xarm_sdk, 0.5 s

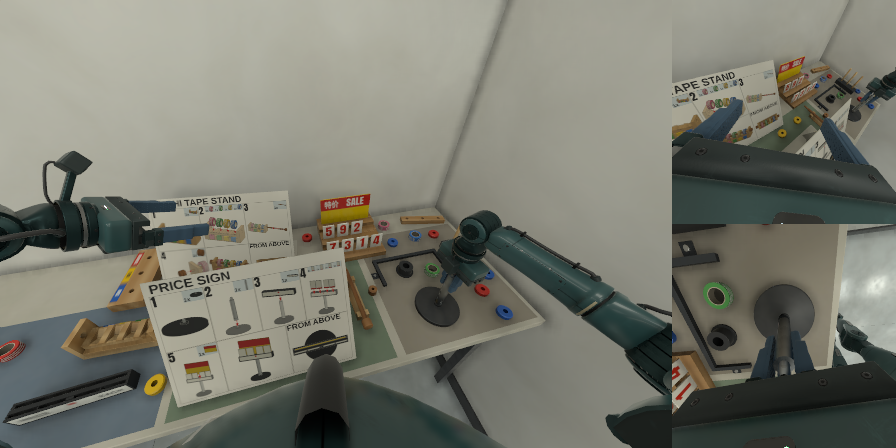R 464 -329 919, 0 0 -100, -95 -32 0, 21. L 456 273 1179, 70 -54 -48, -61 -79 0, 110. Base. Camera 112 -3 1445, 76 -3 -65, -4 -100 0
right.set_servo_cartesian([463.9, -328.9, 918.9, 180.0, -0.2, -71.4])
right.set_gripper_position(163)
left.set_servo_cartesian([455.7, 272.8, 1179.2, -179.9, -61.6, -37.8])
left.set_gripper_position(850)
base.move(0.0, 0.0, 0.0)

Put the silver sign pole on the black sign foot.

right.set_servo_cartesian([463.7, -329.0, 909.9, 180.0, -0.2, -130.7])
right.set_gripper_position(4)
left.set_servo_cartesian([457.0, 272.1, 1179.1, -179.9, -61.5, -37.8])
base.move(-0.1, -0.1, 0.0)
